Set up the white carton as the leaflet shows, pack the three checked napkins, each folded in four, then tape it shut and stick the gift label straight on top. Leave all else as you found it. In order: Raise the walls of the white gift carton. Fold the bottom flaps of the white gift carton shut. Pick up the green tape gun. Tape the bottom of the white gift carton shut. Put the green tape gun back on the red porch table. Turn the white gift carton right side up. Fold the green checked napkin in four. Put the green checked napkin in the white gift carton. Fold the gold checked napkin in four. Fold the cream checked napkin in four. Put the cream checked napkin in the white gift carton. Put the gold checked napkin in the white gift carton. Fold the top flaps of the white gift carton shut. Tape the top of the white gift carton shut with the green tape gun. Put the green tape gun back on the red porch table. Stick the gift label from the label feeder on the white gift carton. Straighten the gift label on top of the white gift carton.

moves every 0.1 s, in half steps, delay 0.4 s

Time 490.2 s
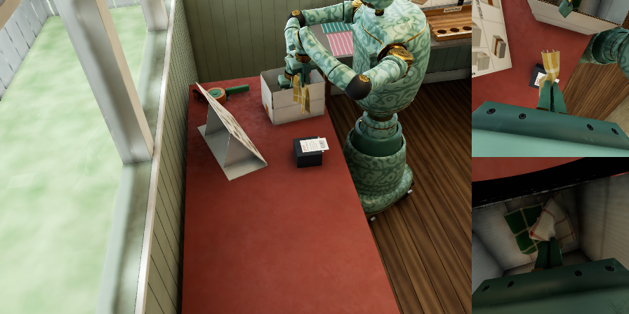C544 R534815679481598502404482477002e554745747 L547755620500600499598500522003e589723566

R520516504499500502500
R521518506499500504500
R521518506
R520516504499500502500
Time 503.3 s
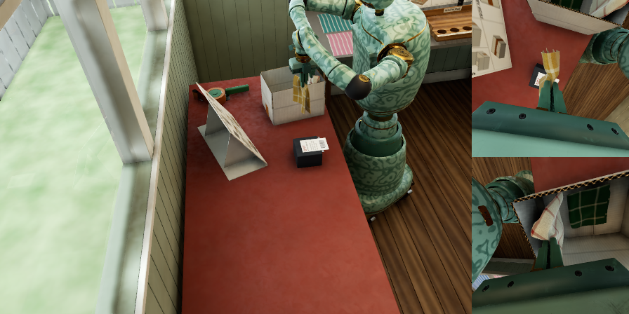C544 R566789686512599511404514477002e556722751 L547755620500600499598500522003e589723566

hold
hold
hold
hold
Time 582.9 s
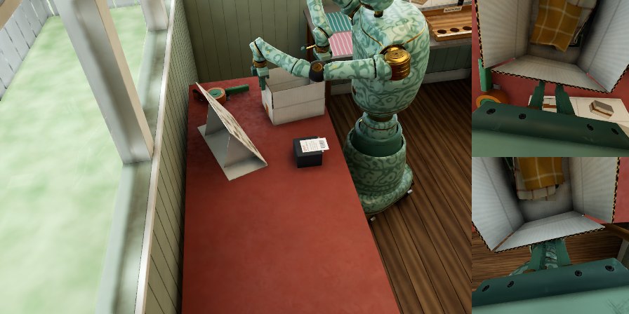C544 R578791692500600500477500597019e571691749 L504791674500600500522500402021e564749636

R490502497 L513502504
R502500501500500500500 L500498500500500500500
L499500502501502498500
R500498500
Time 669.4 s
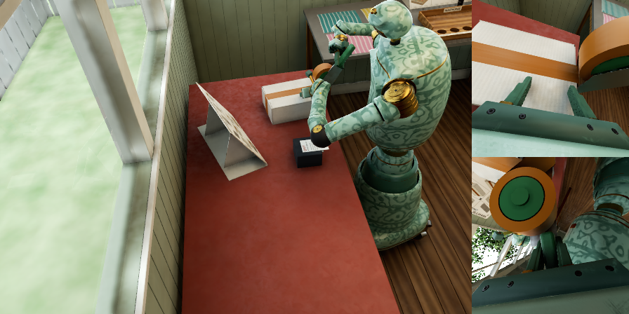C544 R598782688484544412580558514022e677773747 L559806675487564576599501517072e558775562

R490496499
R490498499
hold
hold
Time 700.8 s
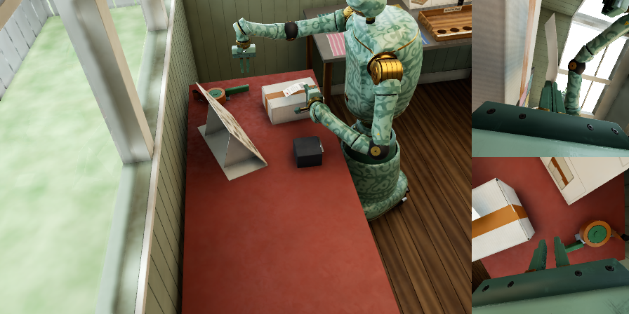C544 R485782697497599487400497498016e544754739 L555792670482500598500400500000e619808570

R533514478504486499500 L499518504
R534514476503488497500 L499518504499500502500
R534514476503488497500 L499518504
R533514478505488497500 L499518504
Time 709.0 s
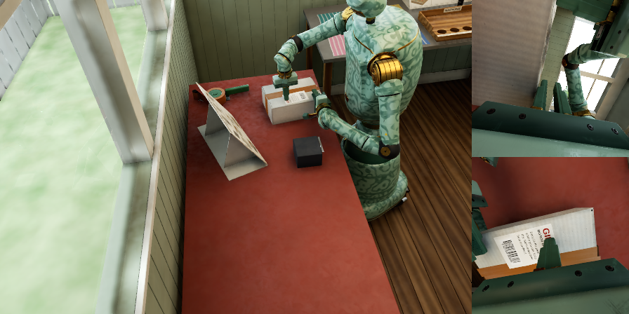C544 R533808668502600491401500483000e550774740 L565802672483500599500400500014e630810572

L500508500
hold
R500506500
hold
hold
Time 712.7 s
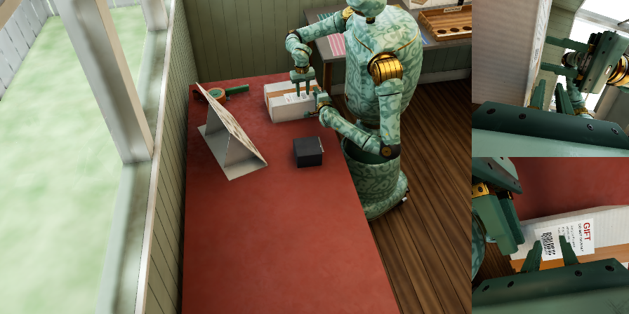C544 R553805671502600491401500484040e550770745 L566798670483500599499400500020e631808569

R483502487 L515480475
R490504491 L512480479
R497508497 L512480480502500501504
R500508500 L511480482
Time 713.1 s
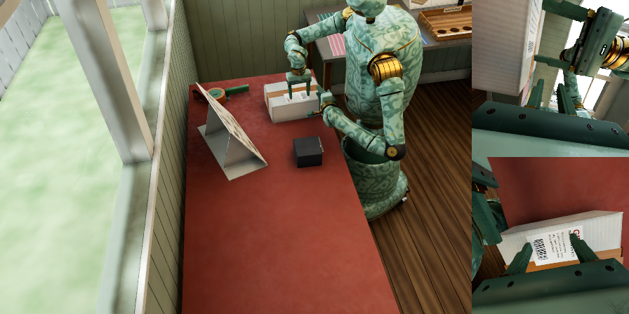C544 R548805668502600491401501485080e549770742 L570794664483500598499400500026e634803563

R502508501 L509480484
L507488490
R499502502
hold
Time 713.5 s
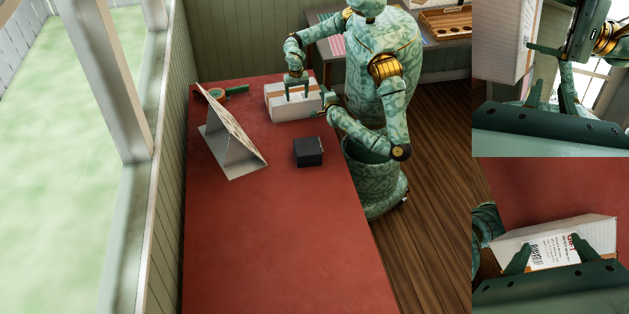C544 R545806666502600492401501486080e549771740 L572789658483500598499400500030e637799558

hold
hold
R502502499
R502506499
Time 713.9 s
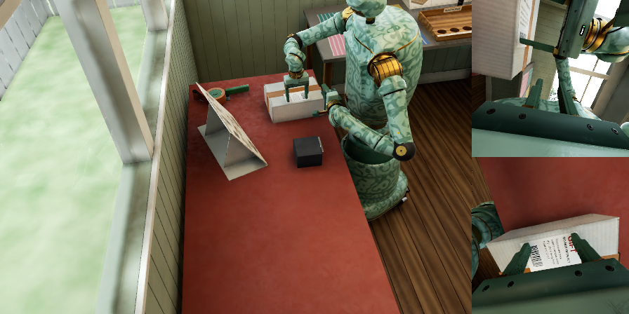C544 R545807666502600491401501486080e550772740 L574787656483500598499400500030e638796555

R500506500
R500508500
hold
hold
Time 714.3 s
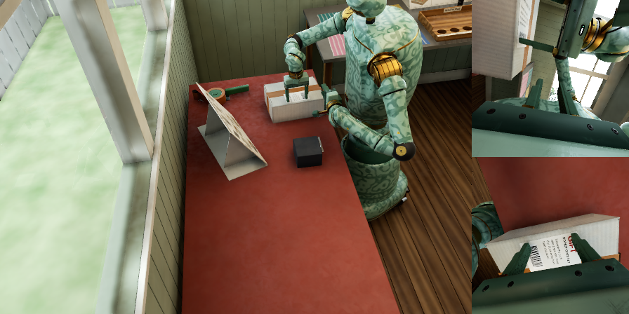C544 R545808666502600491401501486080e550772740 L574787656483500598499400499030e638797555

hold
R500492500
R501486504
R500492523 L500498500
R496500545
R493506554
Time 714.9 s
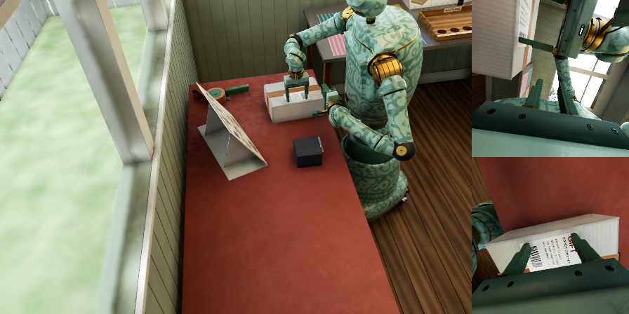C544 R545808666501600491401500486079e550772740 L574787656483499598499400499030e638797556

R495506548
R498504529e511508526
R499500510
hold
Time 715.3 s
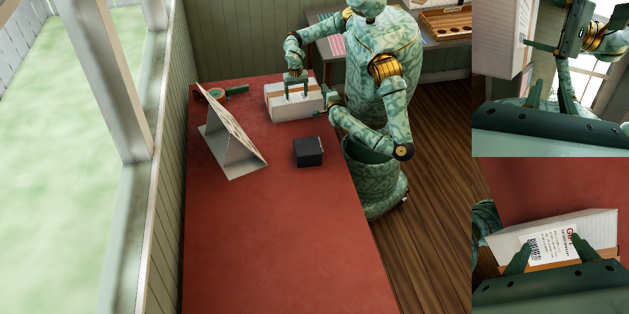C544 R545806671502600491401500486080e550771745 L574787656483499598499400499030e638797555

hold
hold
R501502498
R501506498
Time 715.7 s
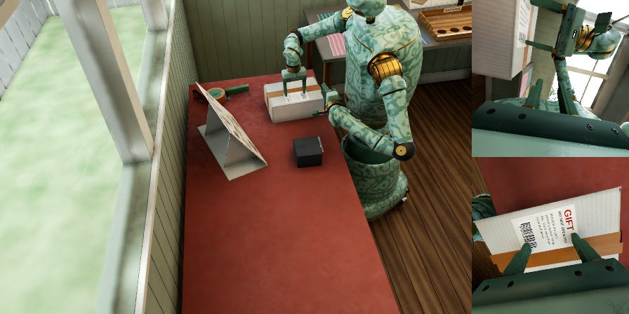C544 R544807678502600491401501486080e552772751 L574787656483499598499400499030e638797555

R502506499
R502506501
hold
R502506501
hold
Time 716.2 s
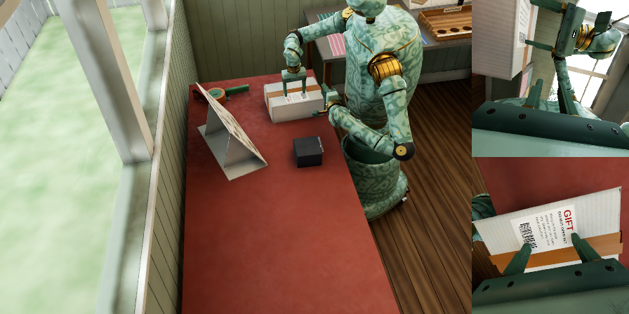C544 R544808677502600491401501486080e552772751 L574787656483499598499400499030e638797556

hold
R501492502501500498503 L497496497500500500510
R501478502501500498506 L494492492499500502520
R501466504 L493490490
R500464508498500499504 L493490490500500500508
R497466524 L491490487
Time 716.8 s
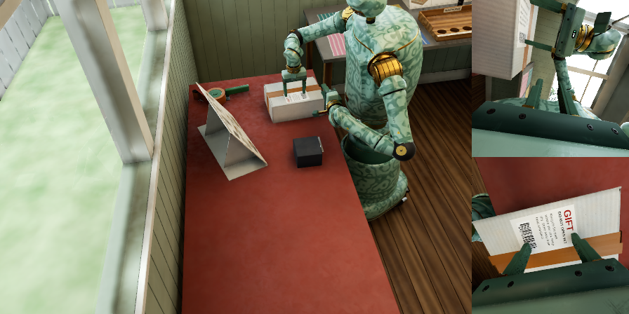C544 R544808678501600492401500486080e552772751 L574787656483499598499400499030e638797556

R493468540500500500503 L490490485500500500509
R493468548 L488490482
R493468548501500498503e509480540 L490490483500500500509
R493468548 L490490483
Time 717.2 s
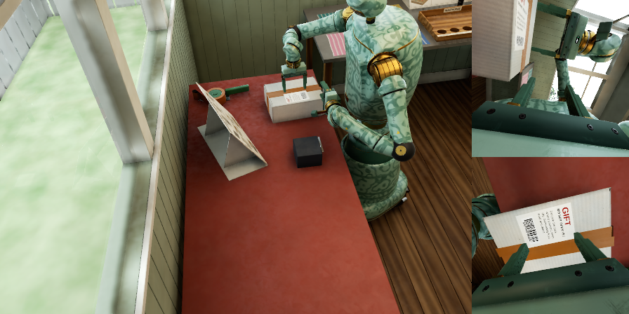C544 R544801679502600491401501486090e550767753 L572785654483500598500400500058e637795554

R493470548500500500504 L488492482500500500509
R493470548 L488490482
R493470548 L490490483500500500506
R494478552 L491492481
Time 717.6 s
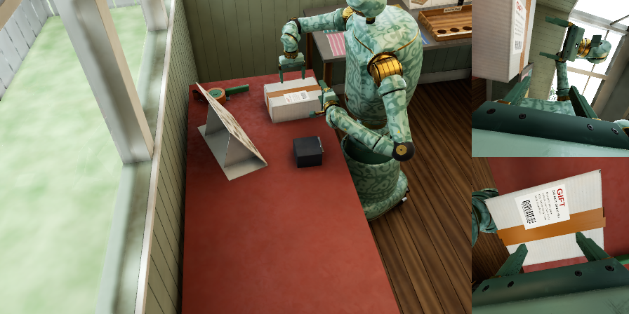C544 R542794690502600491401501486096e552761761 L569783650483500598500400500076e636793552

R494488559500500500505 L491496481500500500506
R493490560e531498544 L493496481
R495492561e532498540 L493494481500500500506
R495492561e535496539 L491494479
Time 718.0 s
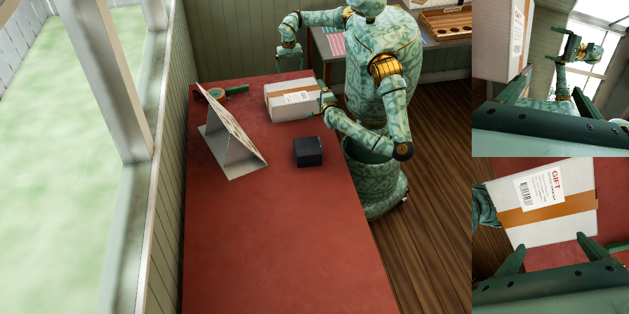C544 R540787701502600491401500486100e556756771 L567781645483500598500400500091e635791550

R493490560502500499505 L493496479500500500507
R493492560 L493496481
R494492557500502500500 L492496483
R498494535 L495496488
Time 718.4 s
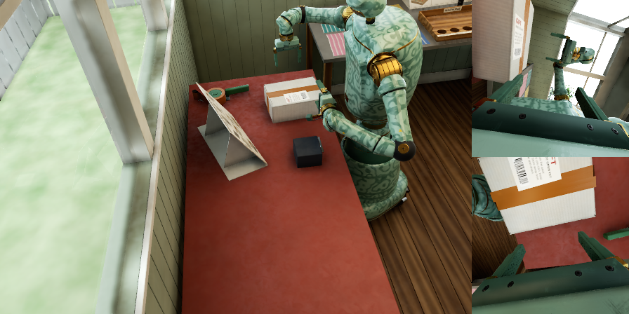C544 R539785714502600491401500486105e563755781 L565780641483500598500400500103e635790549

R501498511
R500500500
hold
hold
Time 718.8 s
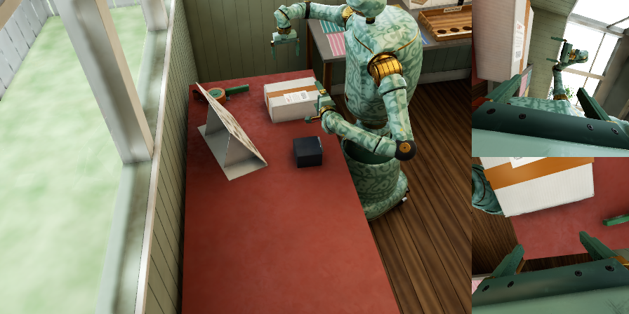C544 R537784727502600491401501487110e571753789 L563779637483500598500400500110e635788547

hold
hold
L501500502
hold
hold
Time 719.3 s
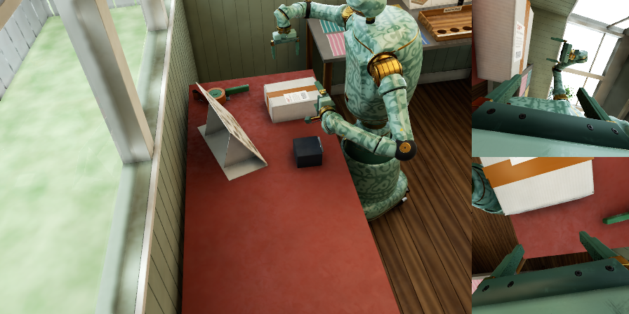C544 R537784727502600491401501487110e572753790 L563779637483500598500400500110e635788547

hold
hold
hold
hold
hold
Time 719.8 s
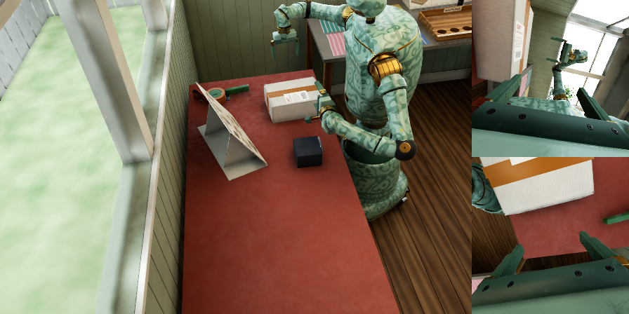C544 R537784727502600491401501487110e572753790 L563779637483500598500400500110e635788547

hold
hold
hold
hold
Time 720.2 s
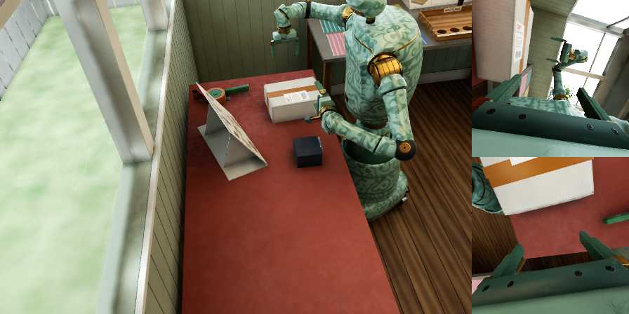C544 R537784727502600491401501487110e572753790 L563779637483500598500400500110e635788547

hold
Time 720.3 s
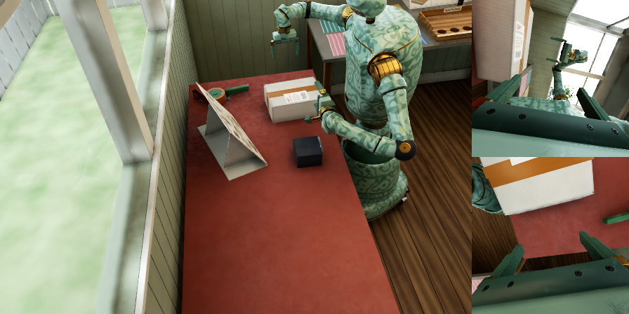C544 R537784727502600491401501487110e572753790 L563779637483500598500400500110e635788547

hold
hold
hold
hold
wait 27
done
